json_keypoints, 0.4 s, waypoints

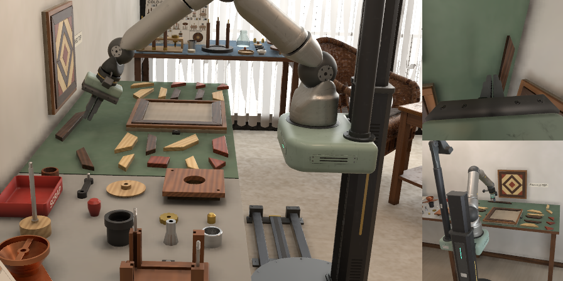R 724 42 53, 46 0 -89, 87 21 45, 3. Base. Camera 370 1724 569, -1 -94 -33, -100 0 3
{"arm": {"points": [669.1, 41.7, 159.5, 714.3, 39.7, 47.8, 734.6, 44.6, 58.3]}, "base": [0.0, 0.0, 0.000]}

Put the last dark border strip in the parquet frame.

{"arm": {"points": [729.5, 51.4, 151.5, 773.8, 52.0, 39.2, 797.4, 50.7, 51.7]}, "base": [0.0, -0.3, 0.000]}
